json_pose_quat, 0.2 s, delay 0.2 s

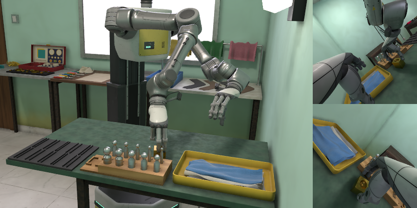R 608 -404 839, 0 1 -100, 72 -69 0, 59, tips 12 13 134, 26 88 136, 6 89 135, -11 43 71. L 716 -212 928, 13 -48 -87, -24 84 -50, 93, tips 10 4 133, 25 -106 136, 6 -106 136, -11 -107 132. Base. Camera 1356 -1152 1303, -69 66 -28, 69 73 2
{"right": {"position": [0.608, -0.404, 0.839], "rotation": [0.003, -0.920, -0.392, -0.002], "gripper": 0.059, "thumb": [0.012, 0.013, 0.134], "index": [0.026, 0.088, 0.136], "middle": [0.006, 0.089, 0.135], "ring": [-0.011, 0.043, 0.071]}, "left": {"position": [0.716, -0.212, 0.928], "rotation": [0.034, -0.134, 0.957, -0.254], "gripper": 0.093, "thumb": [0.010, 0.004, 0.133], "index": [0.025, -0.106, 0.136], "middle": [0.006, -0.106, 0.136], "ring": [-0.011, -0.107, 0.132]}, "base": [0.000, 0.000, 0.000]}

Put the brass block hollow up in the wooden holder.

{"right": {"position": [0.608, -0.405, 0.821], "rotation": [0.002, -0.920, -0.392, -0.004], "gripper": 0.060, "thumb": [0.012, 0.014, 0.134], "index": [0.026, 0.089, 0.136]}, "left": {"gripper": 0.094}}
